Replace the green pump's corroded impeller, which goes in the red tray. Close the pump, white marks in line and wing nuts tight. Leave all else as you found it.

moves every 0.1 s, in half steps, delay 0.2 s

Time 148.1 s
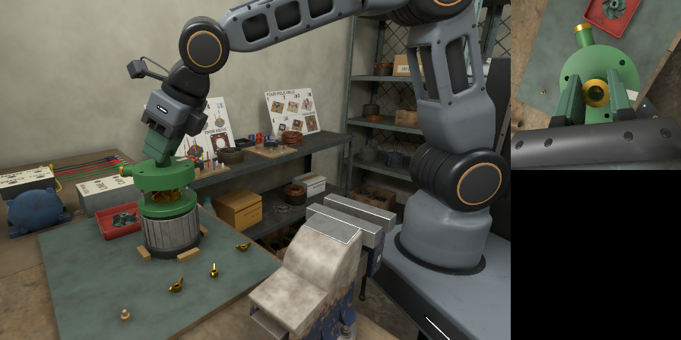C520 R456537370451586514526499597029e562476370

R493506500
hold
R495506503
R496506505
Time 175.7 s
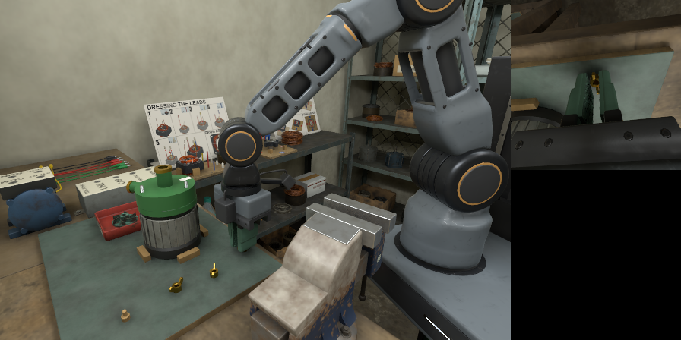C520 R492581364500600500569500428007e557478369

hold
R499502498
hold
hold
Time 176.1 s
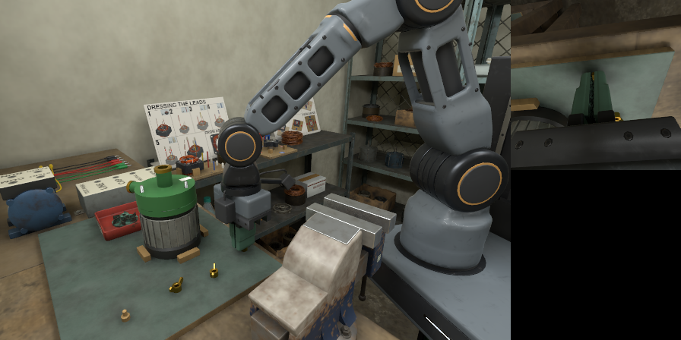C520 R492581364500600500569500428002e557478369

R497502499500500500504
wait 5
R499482498500496500500
R496458498499492506500
R484428498499484524500
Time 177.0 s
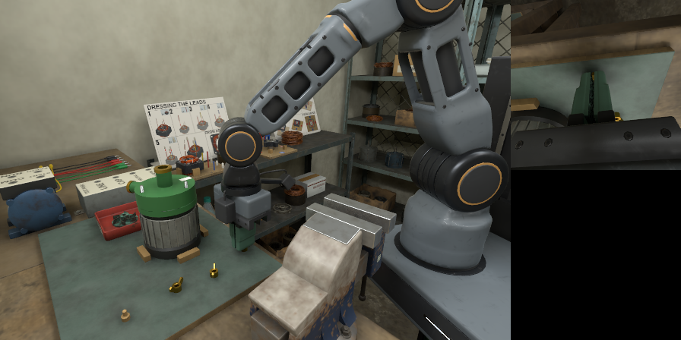C520 R492580364500600500570500428002e557478369

R472406497501474545500
R455392497504464560500
R437388496508458562500
R421396497513456542500
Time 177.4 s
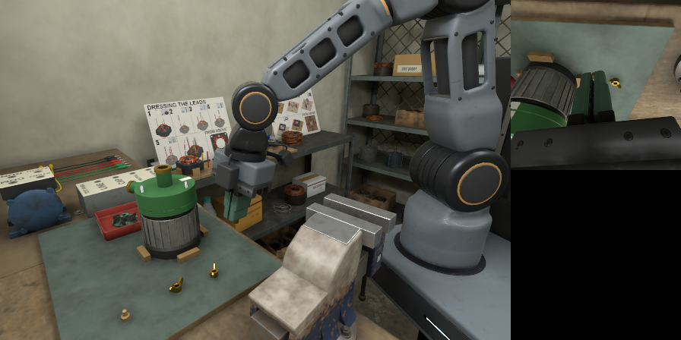C520 R487563363476597499578519440002e570474370

R414412497519458514500
R414438497521462484500
R421456497518466462500
R424472498513470455500
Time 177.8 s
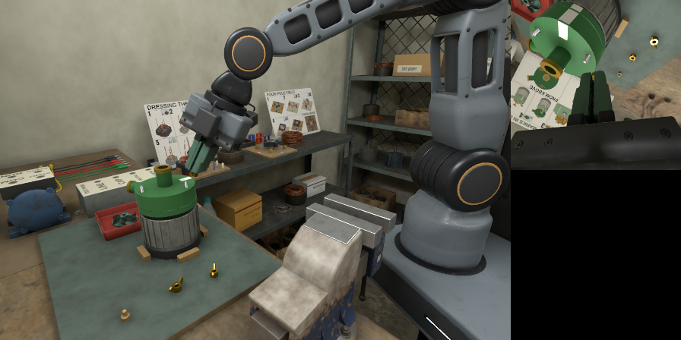C520 R468539363459591496589539475002e570474371

R431492498510474457500
R438506498508478461500
R448520498505482468500
R467536498503488479500
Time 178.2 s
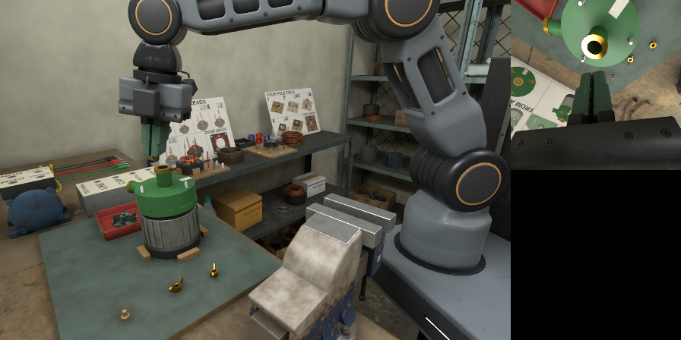C520 R453536363490600499599510497002e542487369

R483534497501492490500
R497516495
hold
R504500492503500501500
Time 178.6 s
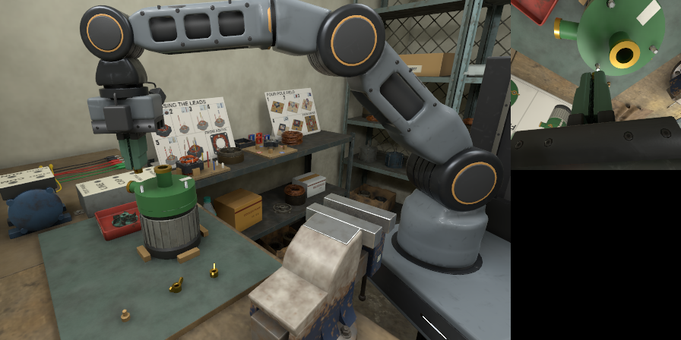C520 R448541364501600499600499504002e533494368

hold
R496504501
R494506502
R493512500
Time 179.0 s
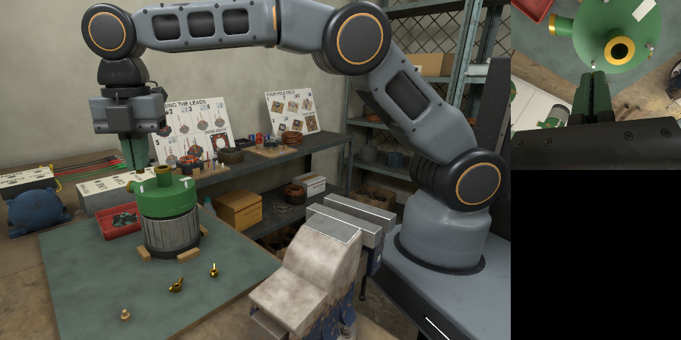C520 R450541363500600501600500504002e534494368

R494514499
R496514498
R501512497
R501510494
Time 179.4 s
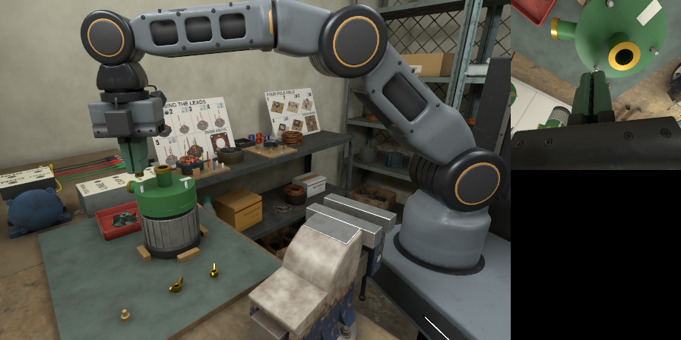C520 R448543363500600500600500503002e533495368

R503510493
R501512494
R501514497
R499512498500490500500
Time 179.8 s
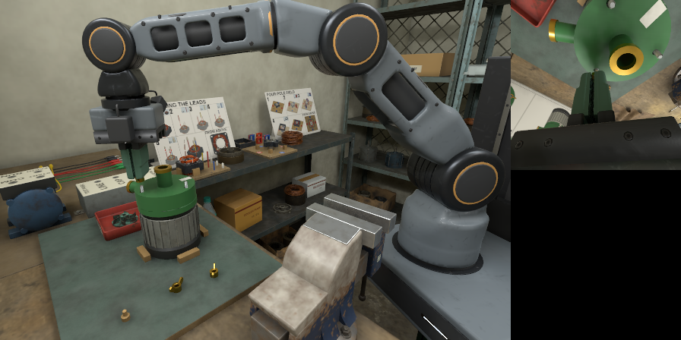C520 R449545363500600501600500504002e533494368

R497510499500474500500
R497510499500466500500
R499510498500464500500
R499510498502464499500
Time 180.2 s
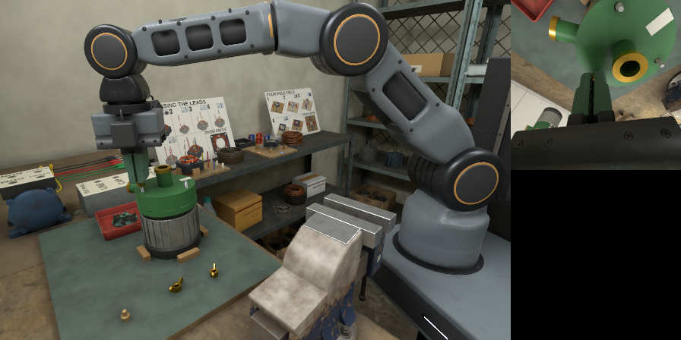C520 R449547363500600500598500520002e533494368

R497510499502464499500
R496508501500474500500
R496510501
hold
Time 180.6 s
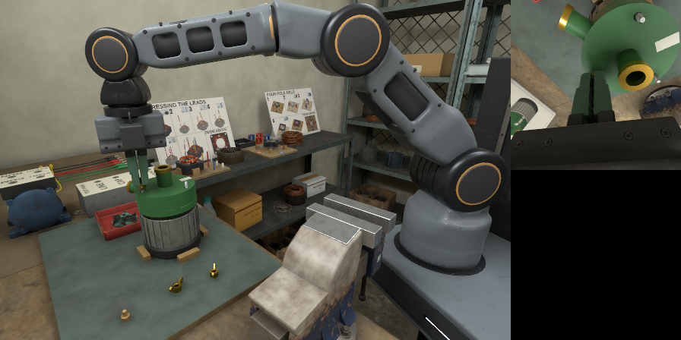C520 R449548363500600501591500542002e533495368

R496506501502500499500
hold
hold
R496504501500550500500
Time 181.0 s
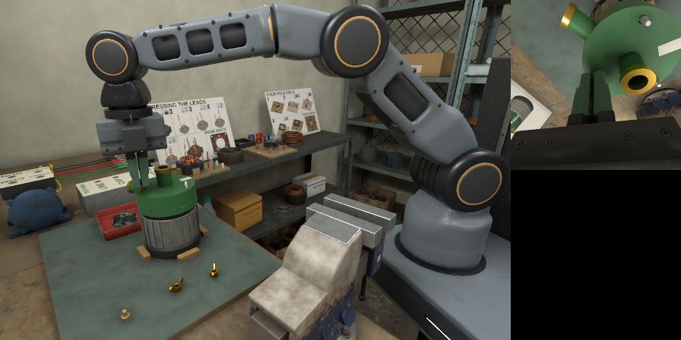C520 R449549363500600500590500544002e533495368

R496504501500598500500
R496504501502614499500
R498504501502616499500
R498504501500618500500
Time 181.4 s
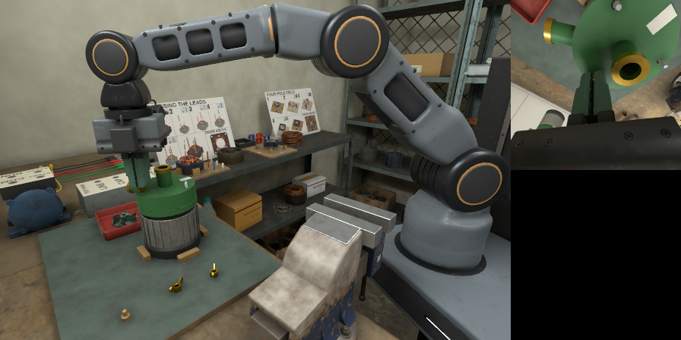C520 R449549363500600500600500499002e533495368

R498504501500618500500
R498504501499618498500
R498504501499618498500
R498504501500618500500
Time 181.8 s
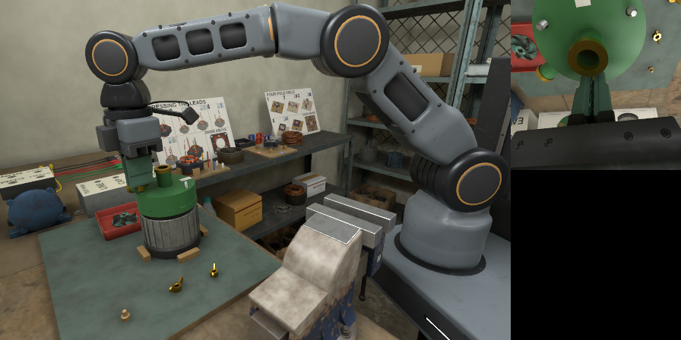C520 R449549363500600500562501422002e533495368

R498504501500618500500
R498504501499616498500
R497504499499618498500
R497504499502618499500
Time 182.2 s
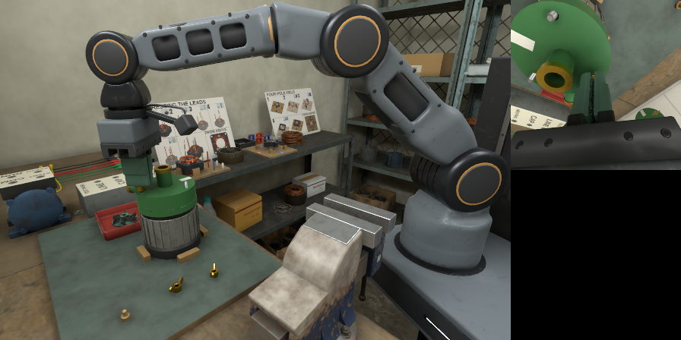C520 R449549363500600500479500402002e533495368

R499504498501616497500
R499504498499616498500
R499504498500614500500
R497504499500616500500
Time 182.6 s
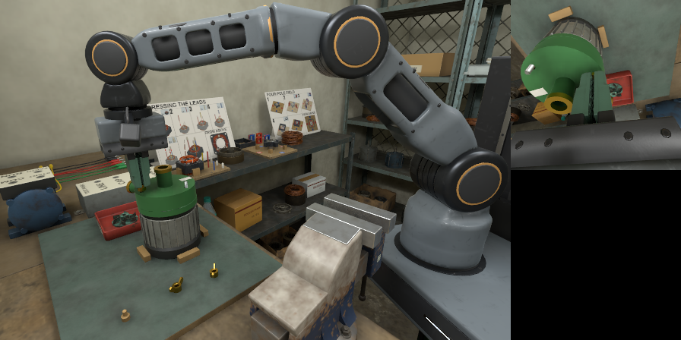C520 R449549363500600501411500454002e533495368

R497504499500610500500
R497504499500582500500
R497504499500554500500
R496504498500542500500
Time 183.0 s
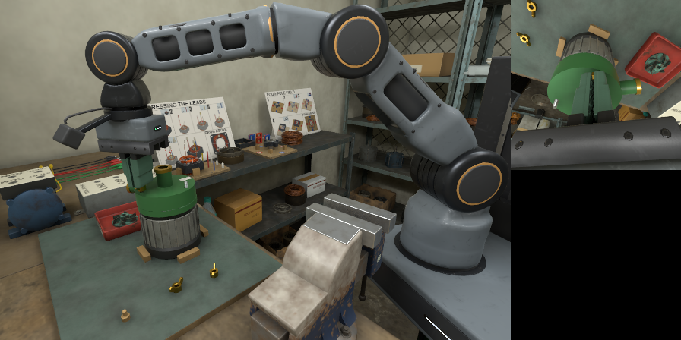C520 R449549363500600501408500540002e533495368

R496504498500540500500
R496504498500538500500
R496504498500542500500
R496504498498570501500
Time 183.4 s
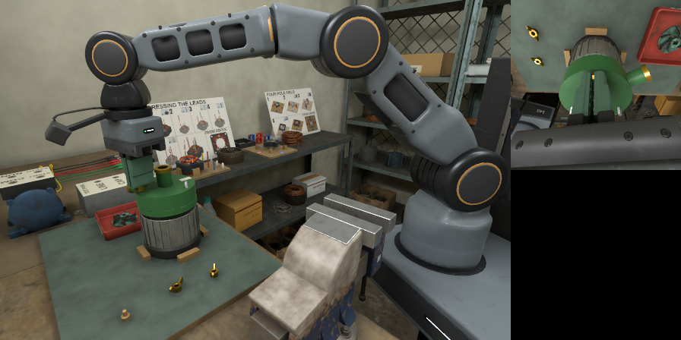C520 R449549363501600501423500563002e532495368

R496504498498592501500
R494502499500564500500
hold
hold
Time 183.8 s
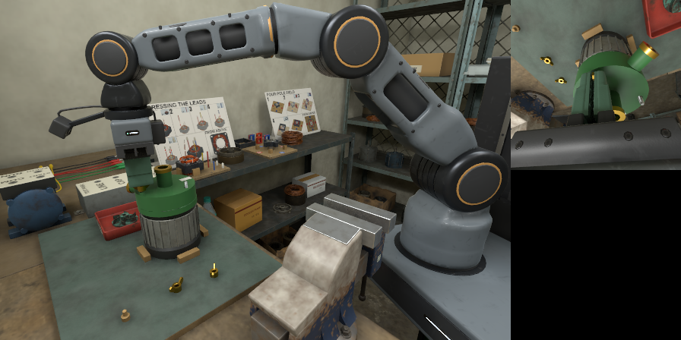C520 R449549363501600500465500594002e533495368

hold
R496502498500500500500
hold
hold
hold
R497502499500500500500
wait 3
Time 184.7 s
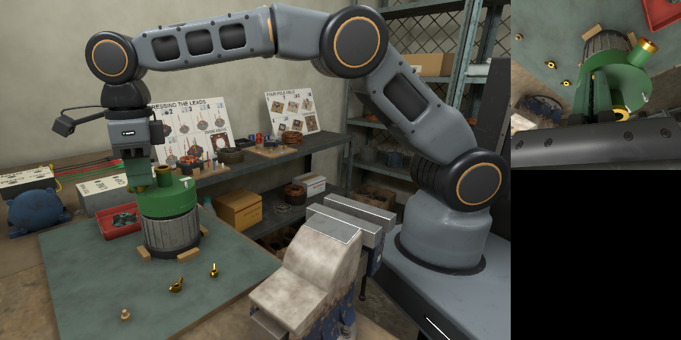C520 R449549363501600500470500595002e532495368

R496502498500500500513
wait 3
R499502498
hold
hold
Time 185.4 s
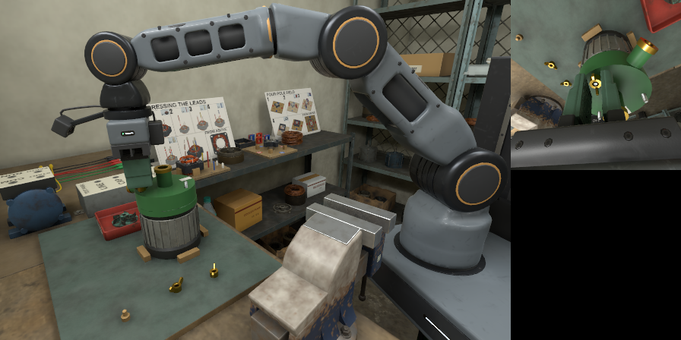C520 R449549363501600500470500595015e532495368

hold
hold
hold
hold
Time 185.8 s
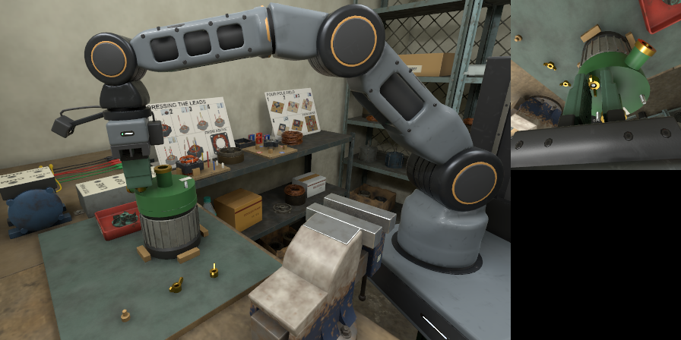C520 R449549363501600500470500595015e533494368

R496494498501456502500
R494486499501412502500
R496490498500398500500
R499500496500398500500
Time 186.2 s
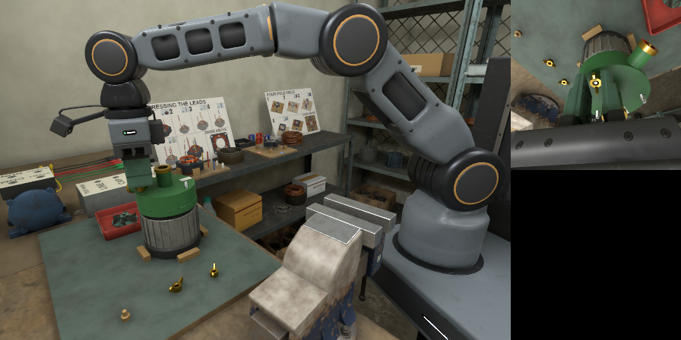C520 R449548363500600501457500590015e533494368

R502502496500398500500
R501500497500396500500
R499500498500396500500
R499502498500398500500
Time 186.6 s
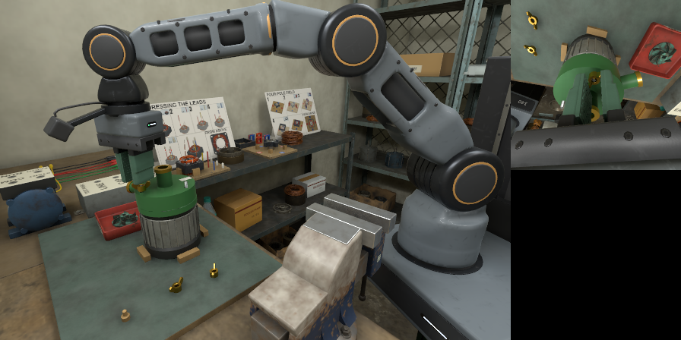C520 R448547363500600500406500534015e533494368

R501502497501398502500
R501502497501398502500
R501500497500396500500
R499502498502398499500
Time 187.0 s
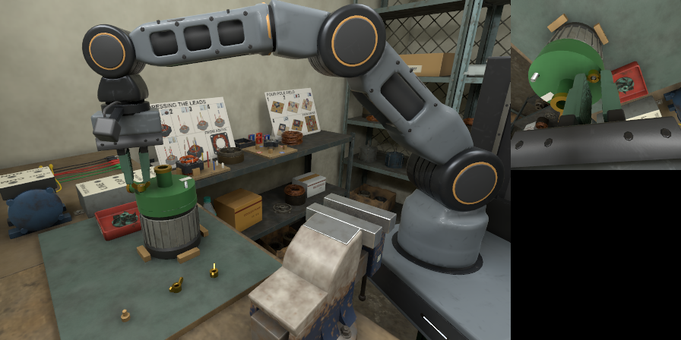C520 R448547363500600500409500458015e533494368

R499502498500398500500
R501504497500398500500
R501508497501398502500
R501510497501412502500
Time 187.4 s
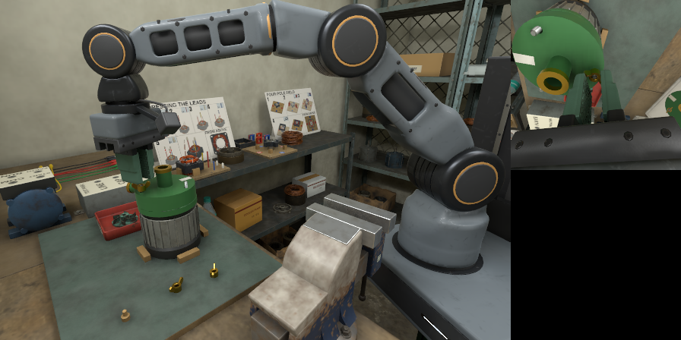C520 R448547363500600500467500406015e533494368

R501510497500484500500
R499510498500562500500
R499506498500598500500
R501502497499602498500
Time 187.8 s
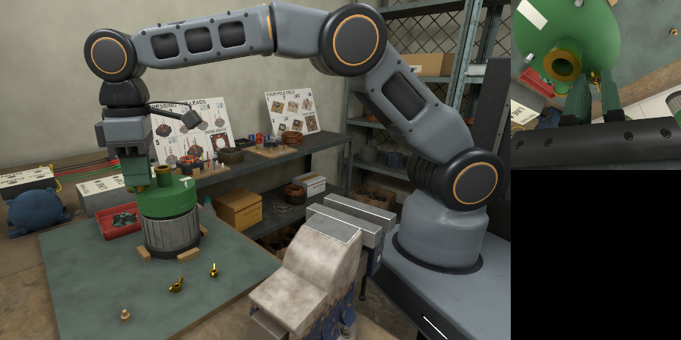C520 R448548363500600500516500401015e533494368

R501502497499604498497
R499502496500604500509
R499502496500602500500
R499502496500602500500
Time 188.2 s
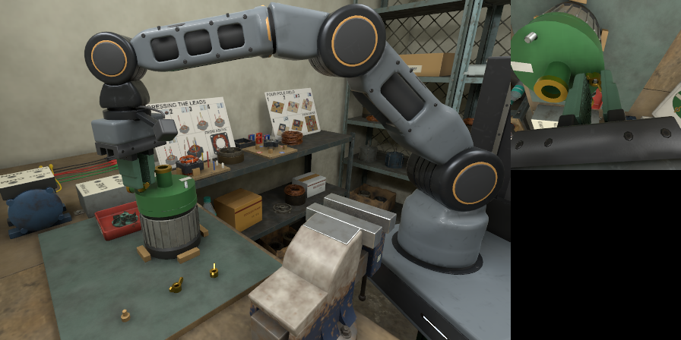C520 R448549363500600500443500418016e533494368

R501502497500604500500
R501502497500602500500
R498500497500602500500
R498500497500602500500
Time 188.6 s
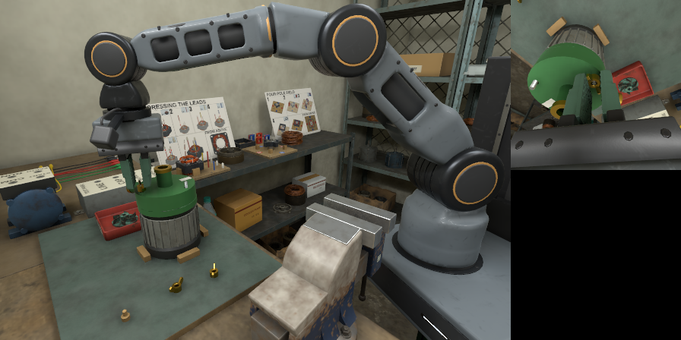C520 R448549363500600501402500482015e533494368

R499502498500604500500
R499502498500604500500
R499502498500602500500
R499502498500586500500
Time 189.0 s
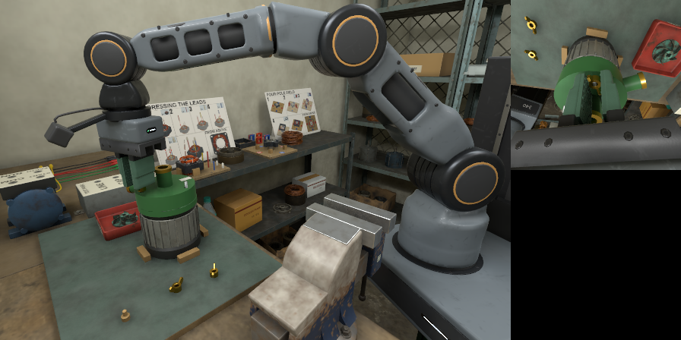C520 R448549363500600501418500557015e533494368

R497494499500510500500
R497488499500428500500
R499490498500390500500
R499498496500384500500
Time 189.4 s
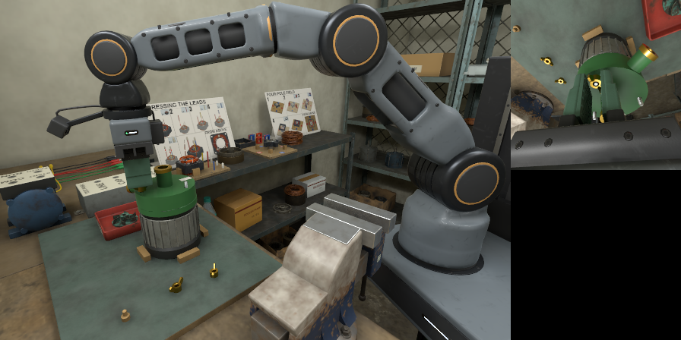C520 R448548363500600500446500584015e533494368

R501500494501384502500
R501502494501384502500
R501502497500384500500
R501502497502384499500
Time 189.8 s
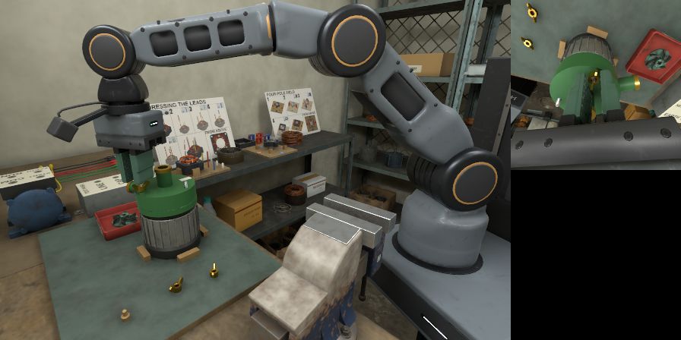C520 R448547363500600500403500523015e533494368

R501500497500384500500
R501500497500384500500
R500502500501384502500
R499502498501382502500
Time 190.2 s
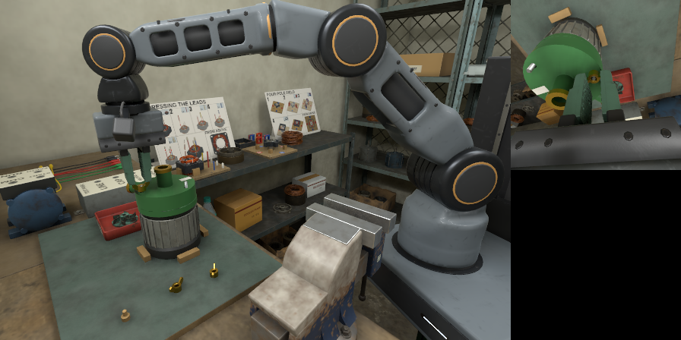C520 R448547363500600500421500439015e533494368

R501500497500384500500
R501502497502384499500
R501508497500384500500
R501512497500392500500
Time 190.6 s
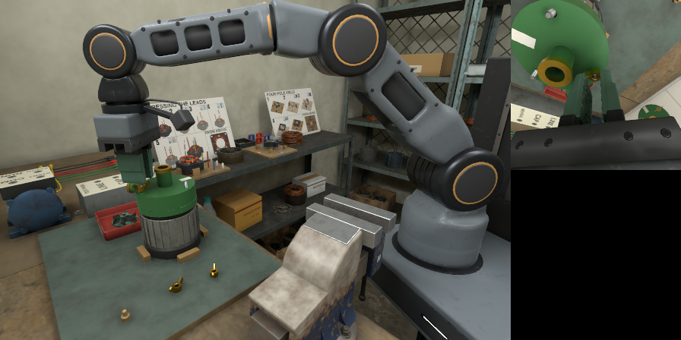C520 R448547363500600500508500400015e533494368

R500510500500432500500
hold
R501502497
hold
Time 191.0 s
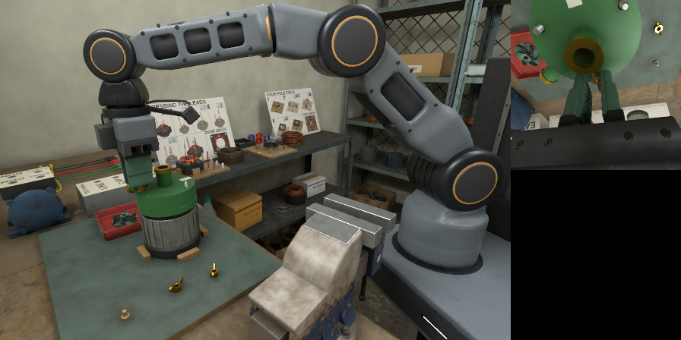C520 R448548363501600500565500424015e533494368

hold
hold
R501500497
R502500496
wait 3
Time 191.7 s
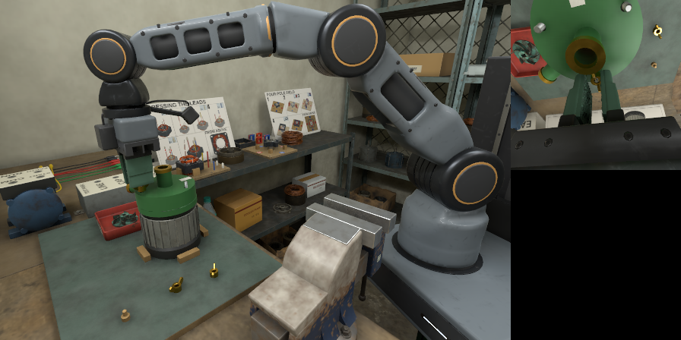C520 R449548363501600500565500424015e533494368

R501504497500548500500
R501506497500598500500
R499504498502614499500
R501502497502614499500
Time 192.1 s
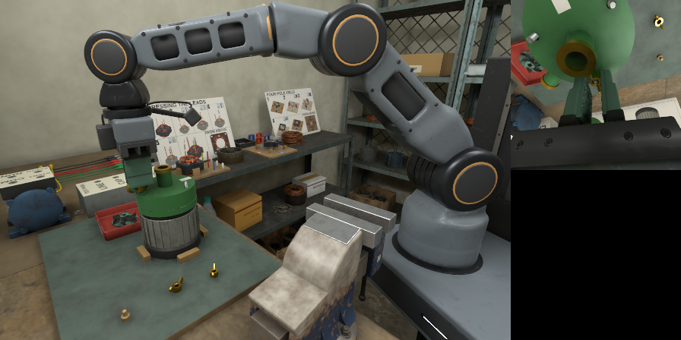C520 R449549363500600500544500410015e533494368

R501502497500616500500
R501502497500616500500
R501502497500616500500
R499502496500616500500
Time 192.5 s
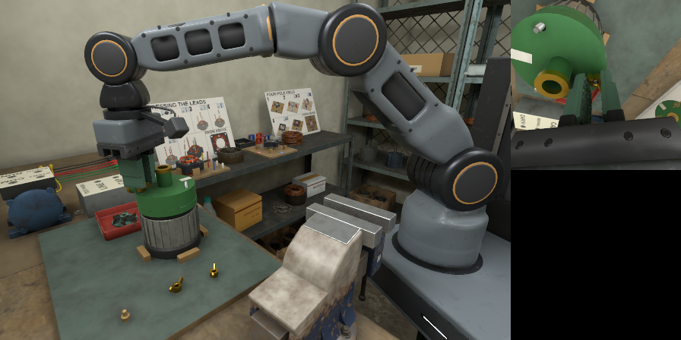C520 R449549363500600500458501409015e533494368

R499502496500616500500
R499502496500614500500
R501502497500616500500
R499500498500618500500
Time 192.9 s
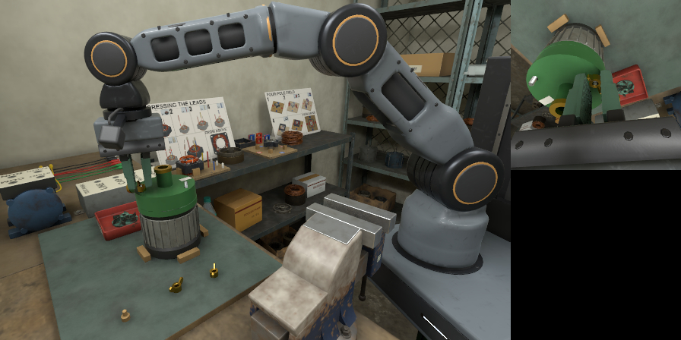C520 R449549363501600501403501474015e533494368

R499500498500616500500
R499502498500616500500
R499502498500616500500
R499500498500600500500
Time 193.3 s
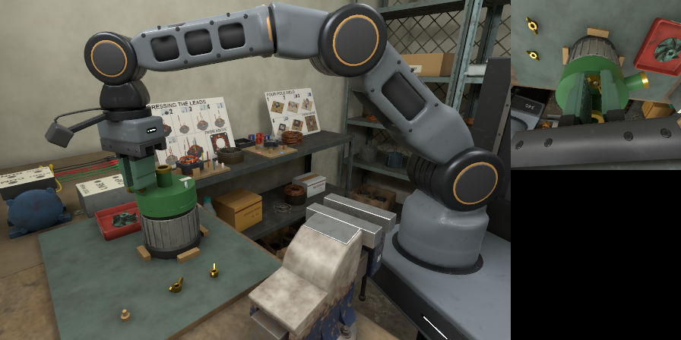C520 R449549363501600500426500567015e533494368

R499494498501518502500
R501486497501430502500
R501488497500390500500
R501496497500384500500
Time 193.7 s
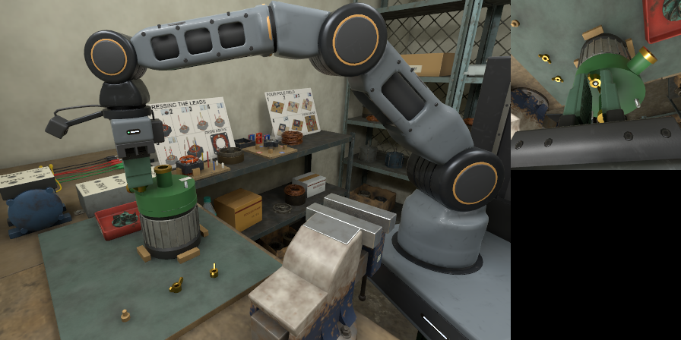C520 R449547363500600500437500578015e534494368

R501502497500384500500
R501502497500384500500
R501502497501384502500
R501502497501384502500
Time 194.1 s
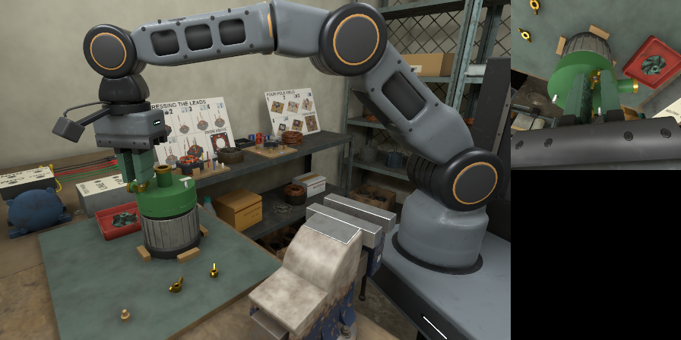C520 R449547363500600500401500512015e534494368

R501502497502384499500
R499502498502384499500
R499502498500384500500
R502500499500386500500
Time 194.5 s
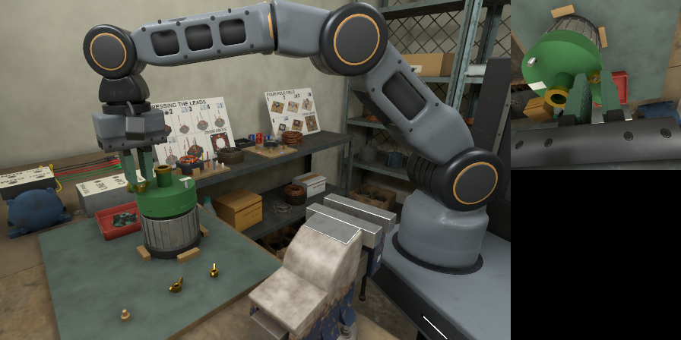C520 R449547363500600501428501430015e534494368

R501500497500384500500
R501502497500384500500
R501508497500384500500
R501512497500400500500
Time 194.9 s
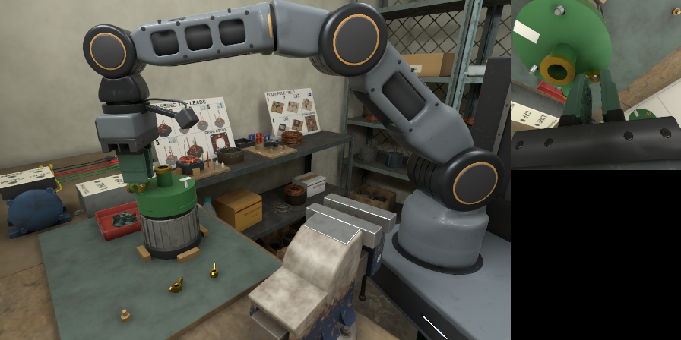C520 R449547363500600500508500400015e533494368

R499512498500482500500
R499510498500570500500
R501506497500610500500
R501502497500616500500
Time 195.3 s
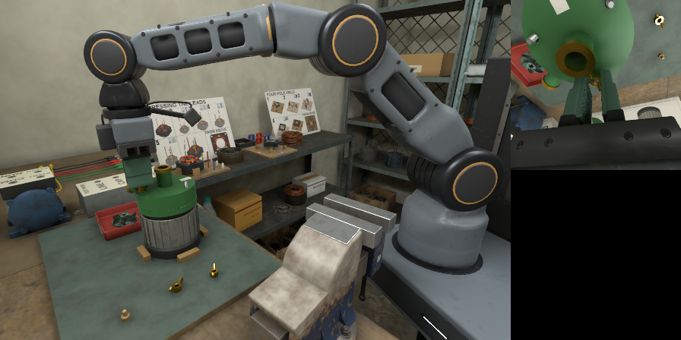C520 R449549363501600500544500410015e533494368

R501502497500616500500
R501502497502618499500
R501502497500616500500
R499502496500616500500
